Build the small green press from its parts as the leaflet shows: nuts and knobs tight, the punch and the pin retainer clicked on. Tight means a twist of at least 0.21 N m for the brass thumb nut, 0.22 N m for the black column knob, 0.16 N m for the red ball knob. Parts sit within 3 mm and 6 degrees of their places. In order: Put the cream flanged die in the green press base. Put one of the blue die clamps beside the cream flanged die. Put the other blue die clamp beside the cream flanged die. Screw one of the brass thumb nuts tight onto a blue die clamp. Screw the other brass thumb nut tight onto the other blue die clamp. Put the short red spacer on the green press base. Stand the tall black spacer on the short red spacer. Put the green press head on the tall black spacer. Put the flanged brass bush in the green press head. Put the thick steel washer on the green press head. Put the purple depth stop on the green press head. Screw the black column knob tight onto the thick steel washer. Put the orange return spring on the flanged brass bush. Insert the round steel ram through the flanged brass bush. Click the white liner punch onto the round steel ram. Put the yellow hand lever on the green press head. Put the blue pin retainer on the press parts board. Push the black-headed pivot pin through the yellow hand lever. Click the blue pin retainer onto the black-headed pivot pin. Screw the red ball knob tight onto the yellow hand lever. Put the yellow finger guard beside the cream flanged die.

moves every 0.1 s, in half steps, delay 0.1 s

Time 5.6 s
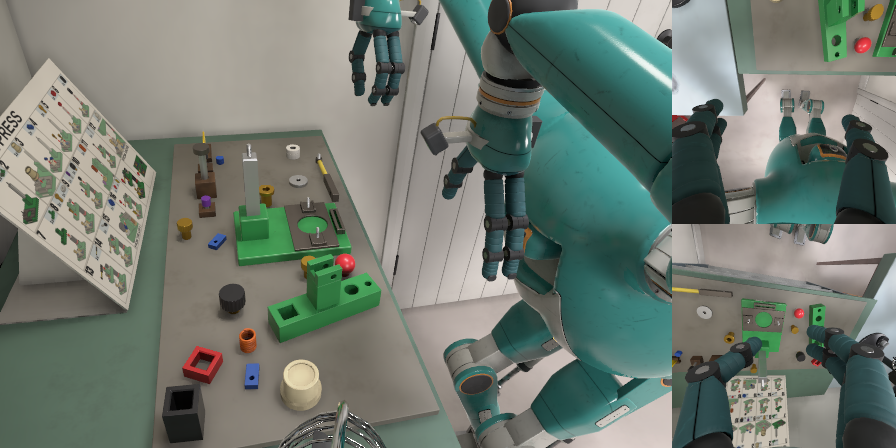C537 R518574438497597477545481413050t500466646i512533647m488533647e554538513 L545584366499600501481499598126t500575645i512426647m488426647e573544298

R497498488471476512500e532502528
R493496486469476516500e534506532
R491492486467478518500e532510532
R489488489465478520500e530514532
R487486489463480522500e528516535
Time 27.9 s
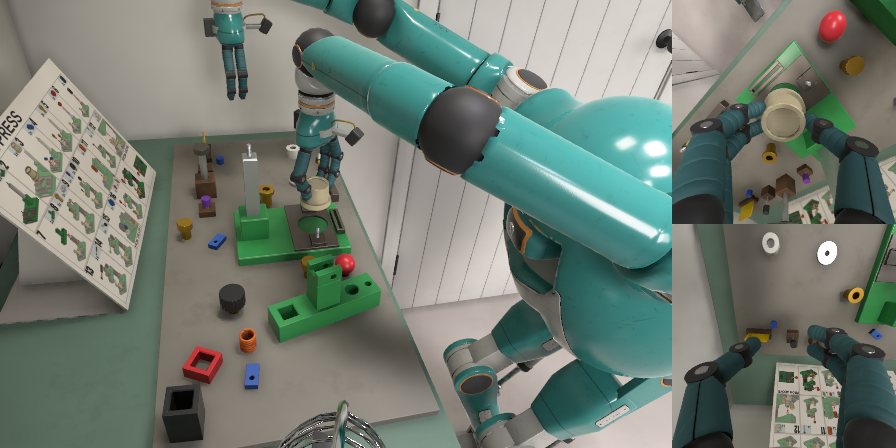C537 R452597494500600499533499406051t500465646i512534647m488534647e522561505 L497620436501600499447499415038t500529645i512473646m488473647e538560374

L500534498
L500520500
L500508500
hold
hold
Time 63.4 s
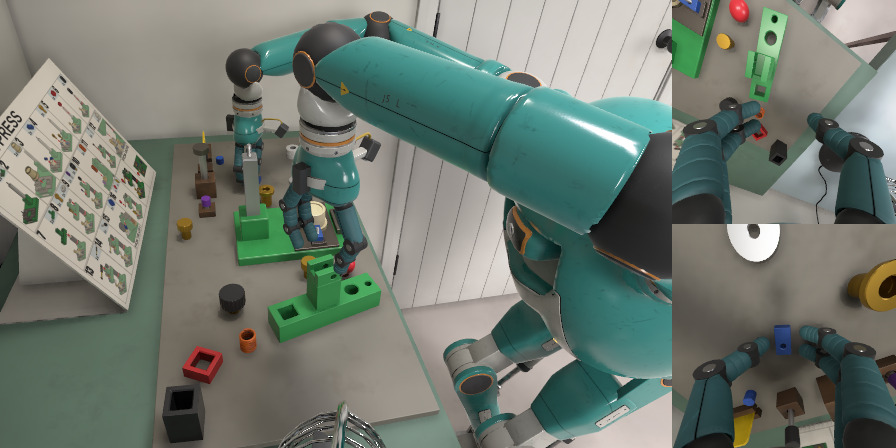C537 R461641480500600499484499401032t500475645i512525646m488524646e525576517 L501598368500600500567500426051t500535646i512466647m488466647e556542316

Rt500499501i500500501m500500501
R500500500i500501501m500502501
Rm500504501
hold
Rt500499500
hold
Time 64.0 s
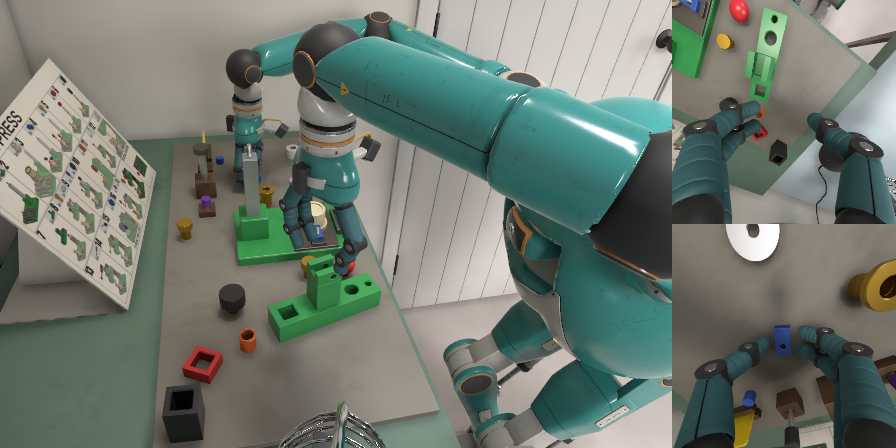C537 R461641480500600499484499401031t500475646i512523647m488523647e525576517 L501598368500600500567500426051t500535646i512466647m488466647e556542316

Rt500504500i500497500m500497500
R500500500500502502500t500505499i500497499m500496499
R500502500t500503500i500497500m500497500
Rt500506498i500496499m500495499
R500504500t500500501i500499500m500499500
Rt500499500
R502504500t500498501
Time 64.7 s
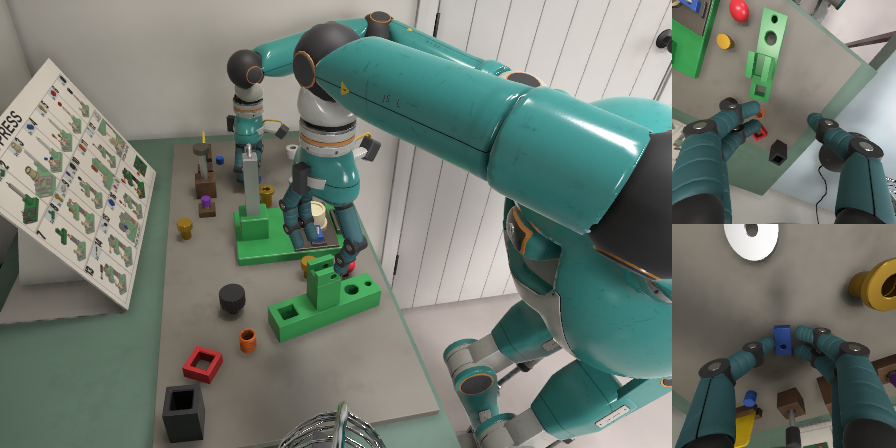C537 R461642480499600499483499402021t500481645i512519646m488519646e526576517 L501598368500600500567500426051t500535646i512466647m488466647e556542316

R500500500
Rt500498500
hold
Rm500501500
hold
Rt500501500
hold
Rt500504500i500496500m500496500
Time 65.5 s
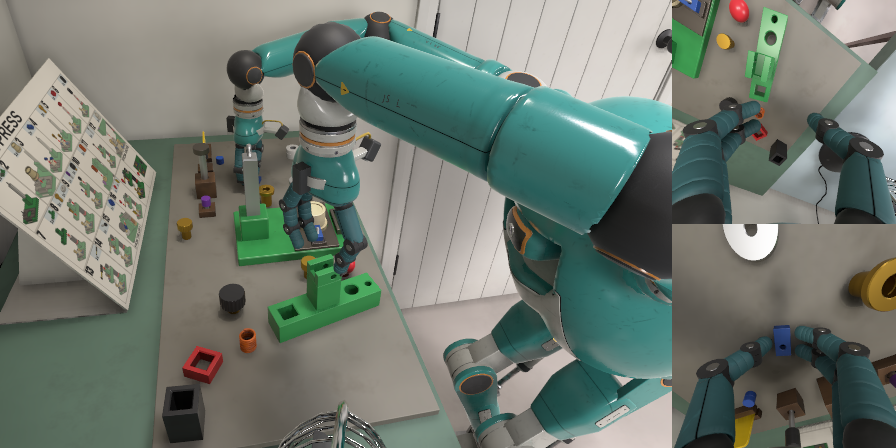C537 R461642480499600499483499402024t500479645i512520646m488520646e526576517 L501598368500600500567500426051t500535646i512466647m488466647e556542316

Rt500504500
Rt500504500m500496500
Rt500504500i500496500m500496500
Rt500504500i500496500m500496500
Rt500499500m500496500
Rt500504498i500498499m500497499
Rt500511495i500494497m500493497
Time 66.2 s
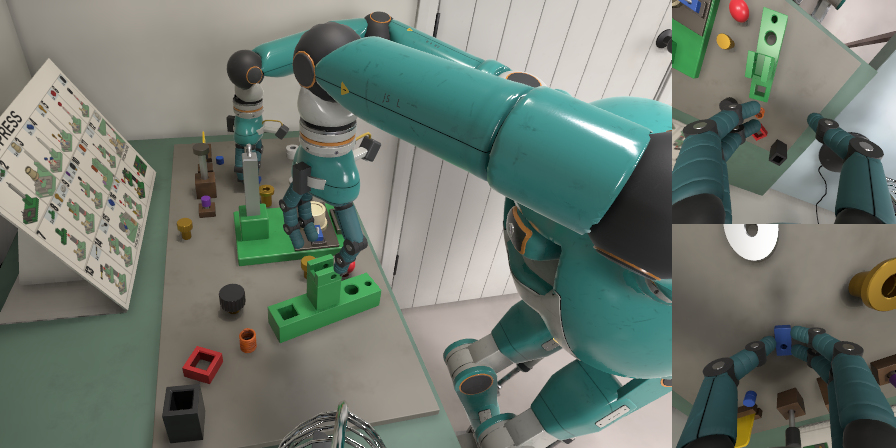C537 R461642480499600499483499402015t500483646i512515647m488515647e526576517 L501598368500600500567500426051t500535646i512466647m488466647e556542316

Rt500518492i500490495m500489495
Ri500489496m500489495
hold
Rt500515494i500488496m500488495
hold
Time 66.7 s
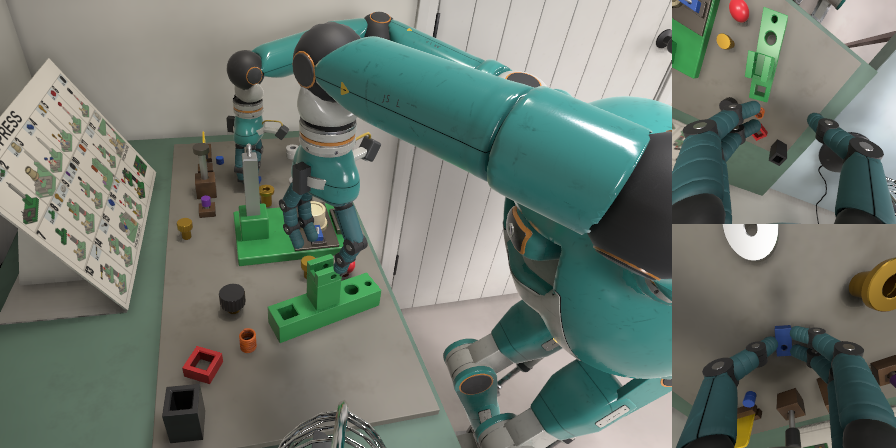C537 R461642480499600499483499402013t500485644i512515646m488514646e526576517 L501598368500600500567500426051t500535646i512466647m488466647e556542316

hold
hold
hold
hold
R502484500
R502464500500502500500
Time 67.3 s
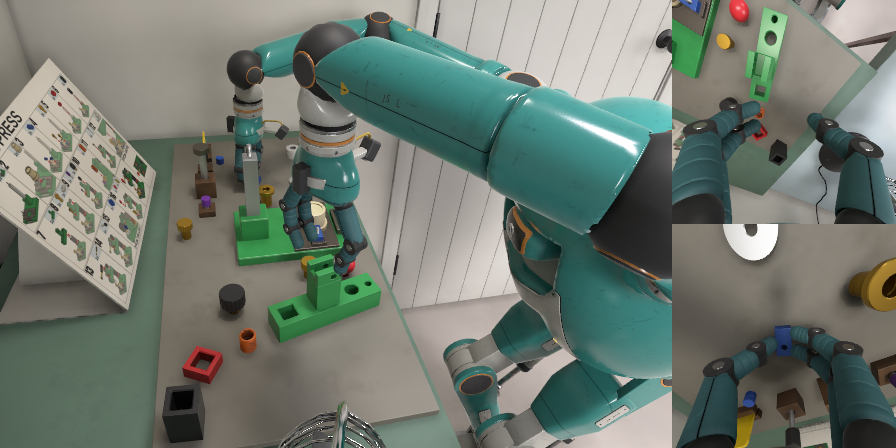C537 R461642480500600499483499402013t500485645i512514646m488514646e526576517 L501598368500600500567500426051t500535646i512466647m488466647e556542316

R509442489500512500500
R523432475500524500500
R538446458500540500500
R547468449500552498500
R553480443500556498500e506482500
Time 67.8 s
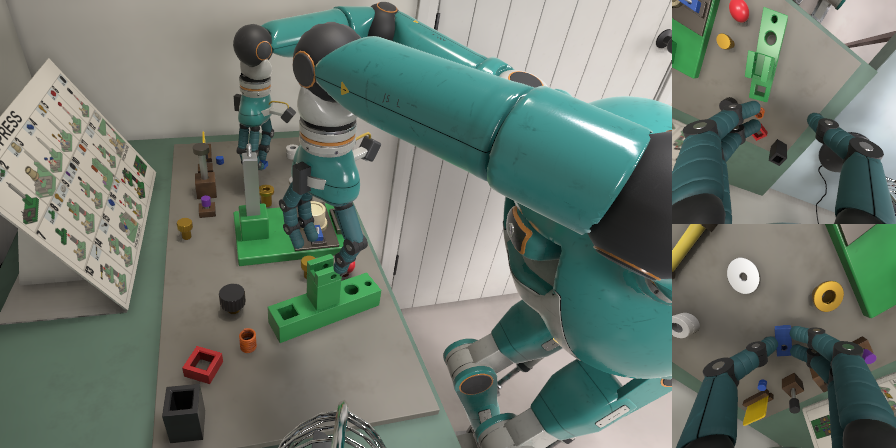C537 R467628473499600499461499408013t500485645i512514646m488514646e527571518 L501598368500600500567500426051t500535646i512466647m488466647e556542316

R555480443500558500500e504482498
R555480441500560500500e504480496
R553482441500560498500
R553484443500558498500
R553482443498556498500
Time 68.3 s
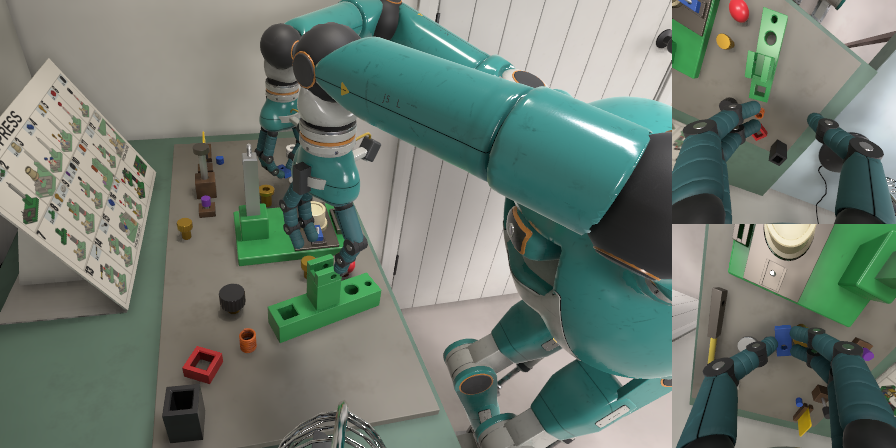C537 R482623458500600500419500441013t500485645i512514646m488514646e528567517 L501598368500600500567500426051t500535646i512466647m488466647e556543316

R551484447498554500500
R544490454500548500500
R528508468500532498500
R515526483500518498500
R506528494
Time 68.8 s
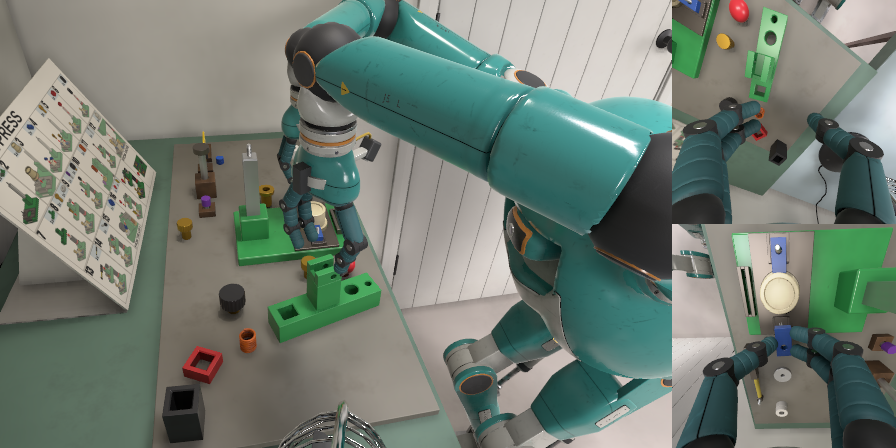C537 R493622447500600500403500476013t500485645i512514646m488514646e526564513 L501598368500600500567500426051t500535646i512466647m488466647e556542316

R502518498
R500508500498500500500
hold
hold
hold
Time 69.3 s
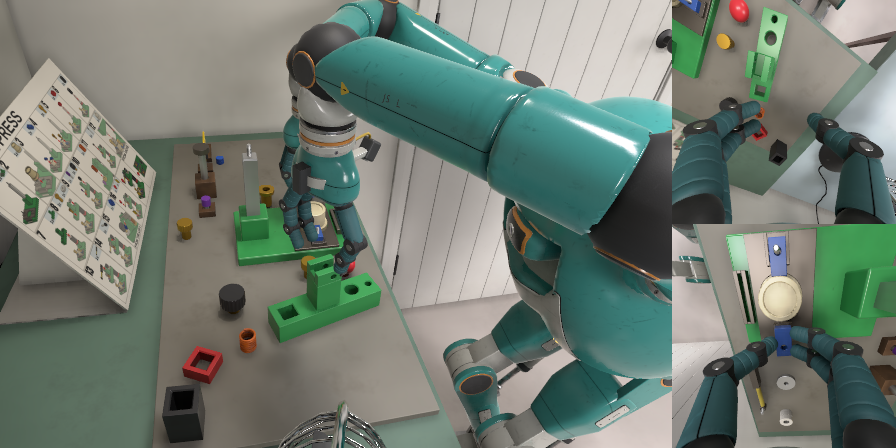C537 R493626446501600499402500478013t500485645i512514646m488514646e526566514 L501598368500600500567500426051t500535646i512466647m488466647e556543316

hold
R500502500500500502500
R502506502500498504500e504496504
R502508502500498504500e504496504
R502508500e502498502
R502508498
R500508496
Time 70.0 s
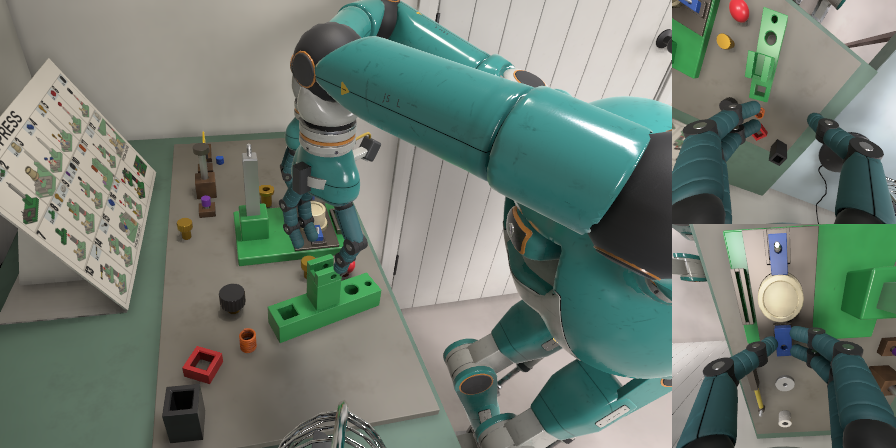C537 R494627446498600499403498478013t500485645i512514646m488514646e527565514 L501598368500600500567500426051t500535646i512466647m488466647e556542316

R500508498
R500506500
R500504500
R500506500
R500508500
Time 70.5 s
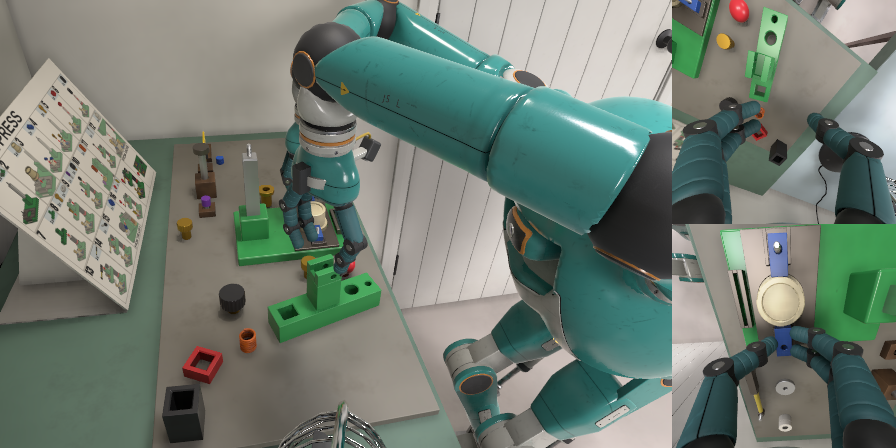C537 R494629446498600499403498478013t500485645i512514646m488514646e526566514 L501598368500600500567500426051t500535646i512466647m488466647e556543316

R500508500
R500510500
R500512500
R500512500
R500510498
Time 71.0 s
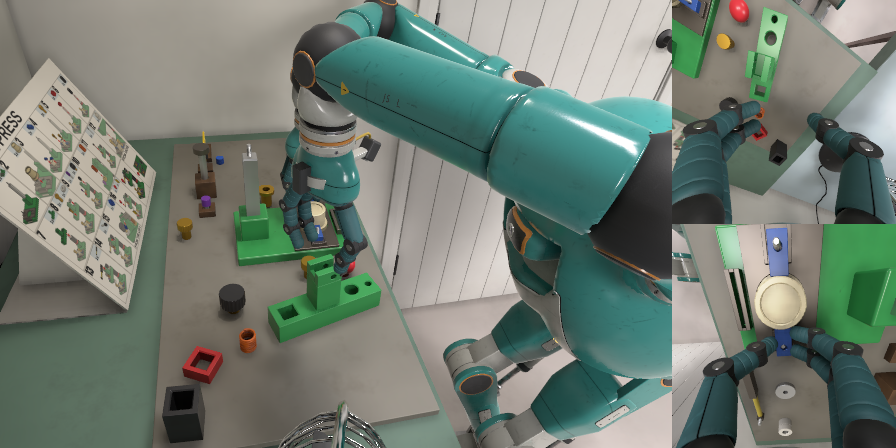C537 R494632446498600499403498478013t500485645i512514646m488514646e526567514 L501598368500600500567500426051t500535646i512466647m488466647e556542316

R500508500t500514494i500487494
R500506500
R500506500
R500506500
hold
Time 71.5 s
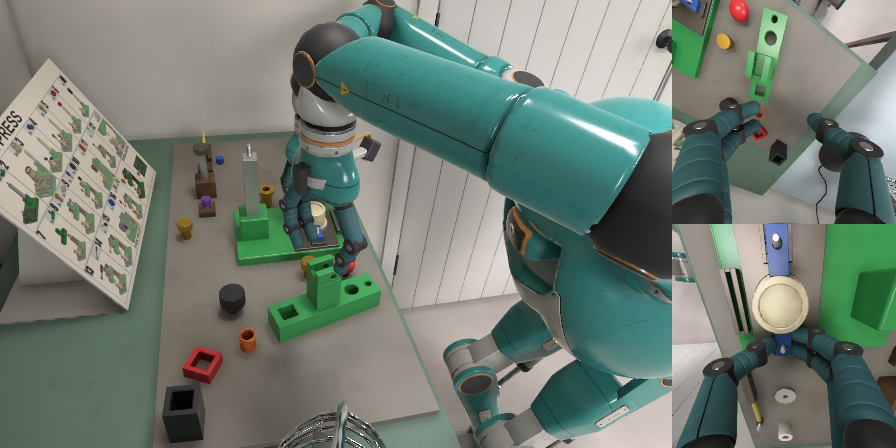C537 R494634446498600499403498478013t500484645i512514646m488514646e525568514 L501598368500600500567500426051t500535646i512466647m488466647e556543316

hold
hold
Rt500507498i500494498m500494498
Rt500499500i500499500m500499500
Rt500499500i500501500m500502500
Rt500498499i500503500m500503500
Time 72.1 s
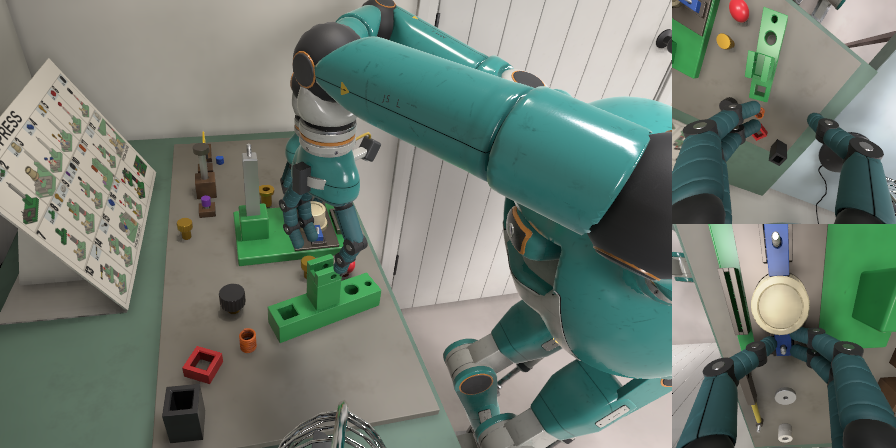C537 R494634446498600499403498478014t500483645i512514646m488514646e525568514 L501598368500600500567500426051t500535646i512466647m488466647e556543316

Rt500497500i500504500m500504500
Rt500492500i500509500m500509500
Rt500484500i500517500m500517500
Rt500486500
Ri500511500
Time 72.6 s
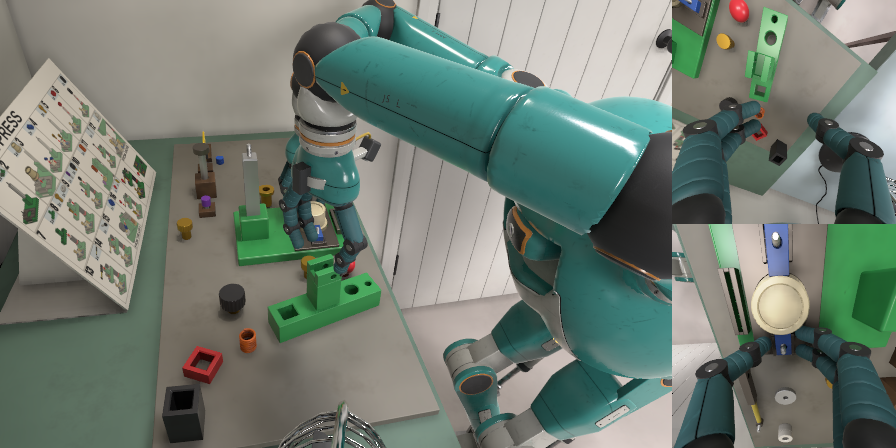C537 R494634446498600499403498478032t500475645i512523646m488523646e525568514 L501598368500600500567500426051t500535646i512466647m488466647e556543316

hold
hold
hold
L499504510500498500500
L498512528500492500500
L493524554500484500500
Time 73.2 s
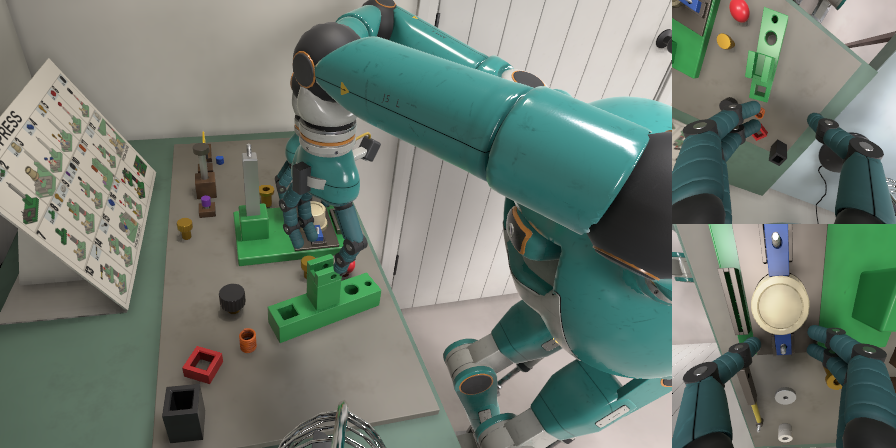C537 R494634446498600499403498478051t500465645i512534646m488534646e525568514 L501598369499600500568500426051t500535646i512466647m488466647e556543317

L490534581500474500500
R500490500 L487544601500468498500e460502580
R500472500500500498500 L486548611500466498500e461504594
R487454517500494496500 L488552609500468500500e463512594
R464446542500484498500 L489558599500470500500
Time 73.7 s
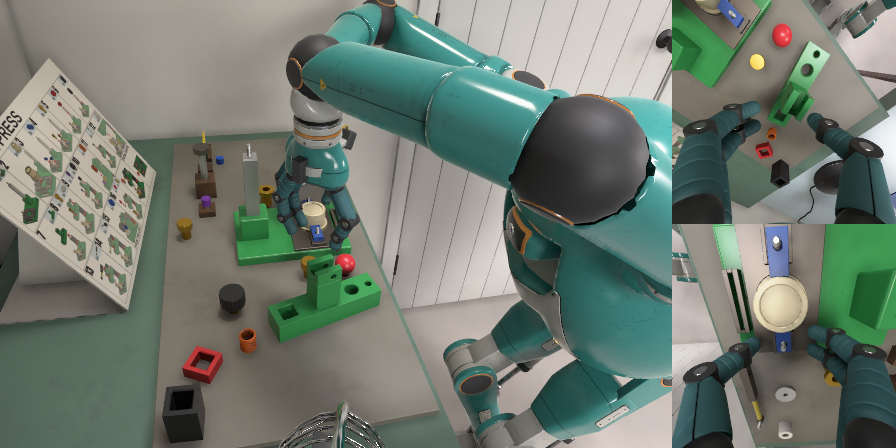C537 R494631446499600499403499478051t500465645i512534646m488534646e526567514 L498608391500600499583499444051t500535646i512466647m488466647e547543334

R443444565500476498500 L492558573500478502500
R432446582502470498500 L496556534500490502500
R427446586502468500500 L498546508
R427446586500466502500e506490504 L500532500
R427448588500466500500 L500516500
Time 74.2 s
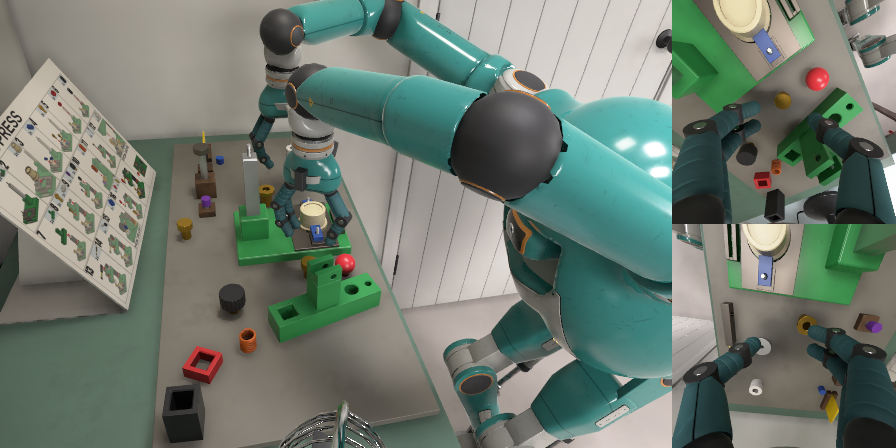C537 R479617463501600499410500457051t500465645i512534646m488534646e529565518 L496622406500600499591500458052t500535646i512466647m488466647e540550347

R427446588502466500500 L500506500
R428450584502466502500
R432452580502468502500 L500500498
R442460567502474502500
R457470550502480502500
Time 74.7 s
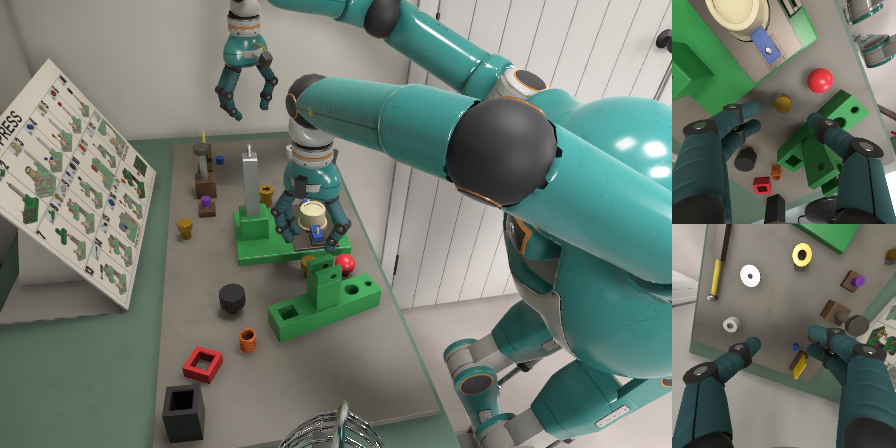C537 R460603486501600499427500432051t500465645i512534646m488534646e526564513 L496625406500600499591500458052t500535646i512466647m488466647e540551347

R470480534502486502500
R483488519502492500500
R490494509
hold
hold
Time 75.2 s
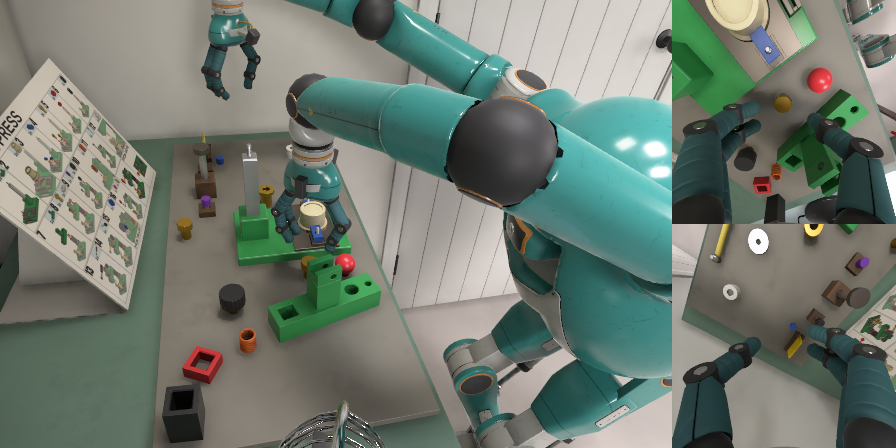C537 R452598494501600499435500424051t500465645i512534646m488534646e522563506 L496624406499600499591500458052t500535646i512466647m488466647e540551347

R500500500
hold
hold
L498518500500498500500t500498500i500501500m500501500
L496538500t500494498i500504499m500505499e494512504
L498550500500498500500t500496500i500503500m500504500
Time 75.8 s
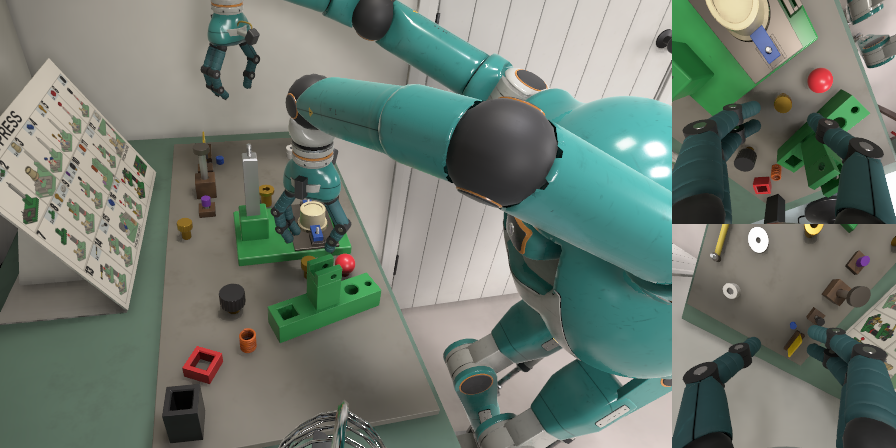C537 R452598494500600499435500424051t500465645i512534646m488534646e522563506 L496626406499600499591500458051t500535646i512466647m488466647e539551347

L500548500t500495499i500503499m500504499
L500538500t500490498i500508499m500508499
L500524500t500498500i500501500m500502500
L500512500t500494499i500505500m500506500
Lt500505502i500498501m500497501
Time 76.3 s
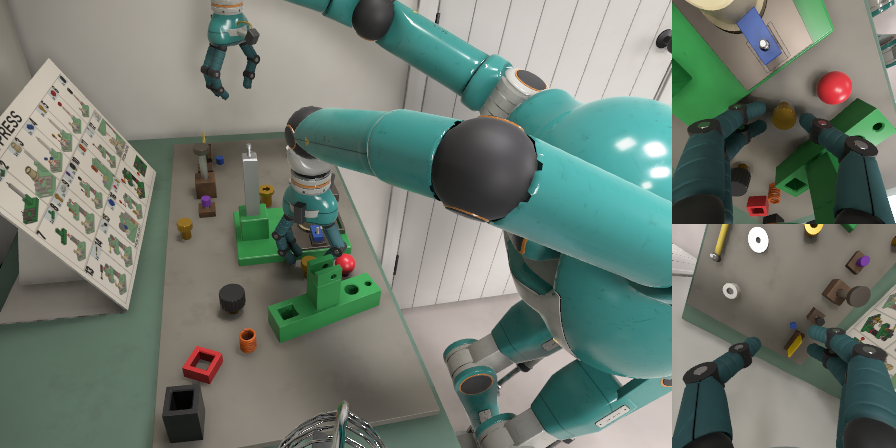C537 R452598494500600500435500424051t500465645i512534646m488534646e522563506 L496636406499600499591500459034t500525644i512473646m488474646e537556348

hold
Lt500505501
hold
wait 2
L500498500t500496500i500504500m500504500
L500496500t500497500i500502500m500502500
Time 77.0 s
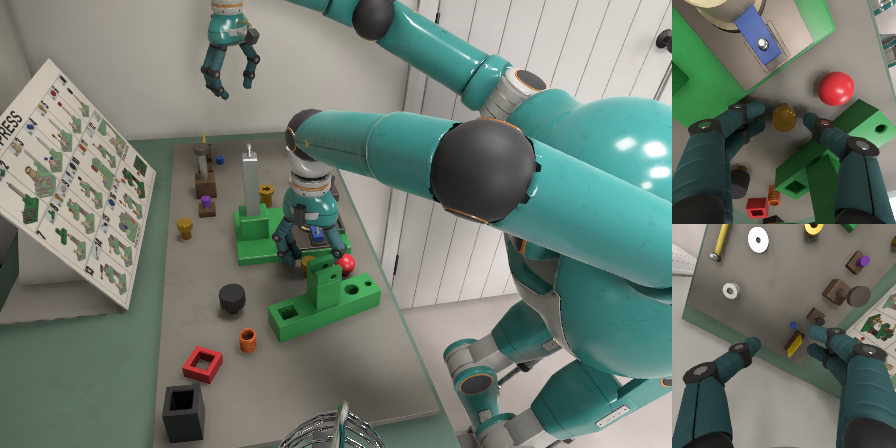C537 R452598494500600499435500424051t500465645i512534646m488534646e522563506 L496637406499600499591500459041t500530645i512471646m488471647e537556348

Lt500491498i500506499m500507499
Lt500498500i500501500m500502500
Lt500492498i500506499m500507499
Lt500502501i500500501m500500501
Lt500498501i500503501m500503501
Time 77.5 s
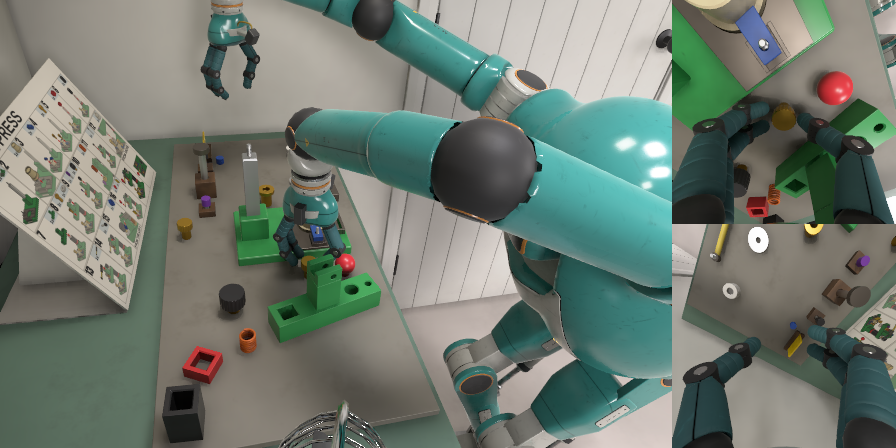C537 R452598494500600500435500424051t500465645i512534646m488534646e522563506 L496636406499600499591500459028t500522644i512477646m488477646e537556348

Lt500498501i500504500m500504500
Li500505500m500506500
Lt500495500i500505500m500506500
Lt500499500i500505500m500505500
Li500505500m500500499
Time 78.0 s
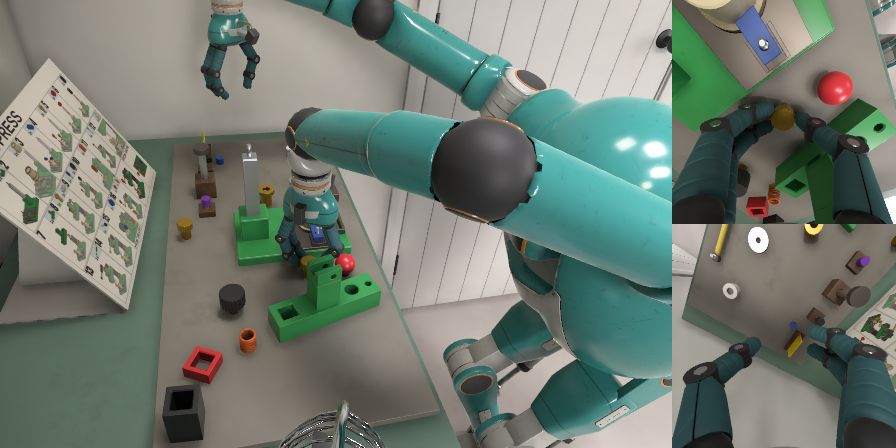C537 R452598494500600500435500424051t500465645i512534646m488534646e522563506 L496636406499600499591500459022t500520646i512481647m488481647e537556348

Lt500496499i500502499m500504499
Lt500488496i500505498m500508497
Lt500482493i500509496m500513496
Lt500486495i500508497m500510497
L500498500i500509497m500511497
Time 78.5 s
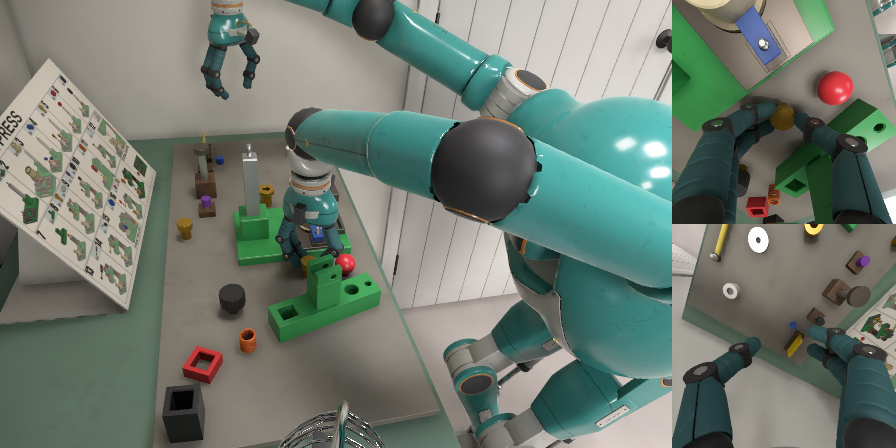C537 R452598494500600500435500424051t500465645i512534646m488534646e522563506 L496636406499600499591500459019t500519645i512483647m488483647e537556348

L500482502500498500500
L500466506500492500500
L503458518500474500500e511474519
L506462530500456500500i500510496e512472533
L508462540500446500500t500485494i500511496m500513495e512474539
